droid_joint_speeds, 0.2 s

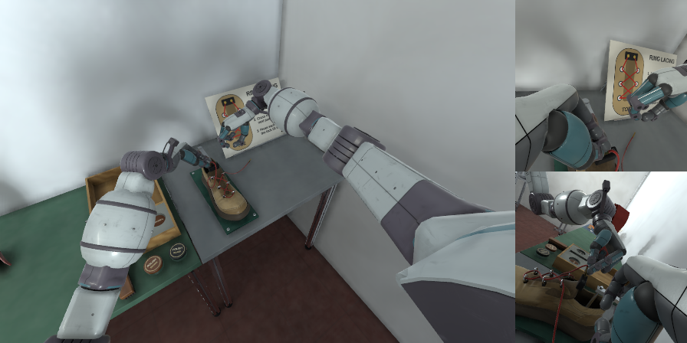R joints 72 29 -51 46 112 -88 -89, 802 -203 980, -5 32 -95, -11 94 32, 5, tips 24 40 133, 27 77 135, 9 54 93. L joints 40 12 -29 95 39 -63 52, 739 -88 987, -6 -74 -67, -100 -1 9, 0, tips 14 -56 151, 29 -59 153, 9 -56 79. Torso joints 554. Base. Head -23 45. Camera 122 -32 1536, 65 -28 -71, -40 -92 0

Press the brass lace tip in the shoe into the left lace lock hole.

[0.00, 0.00, 0.00, -0.01, 0.00, 0.00, 0.00, 0.96, 0.000, 0.000, 0.000, 0.000, 0.000, 0.000, 0.000, 0.000, 0.000, 0.01, 0.00, 0.00, -0.02, 0.01, 0.00, -0.01, 1.00, -0.002, 0.033, 0.014, -0.004, -0.031, 0.015, 0.000, 0.002, 0.017, 0.000, 0.000, 0.000, 0.00, 0.00, 0.00]
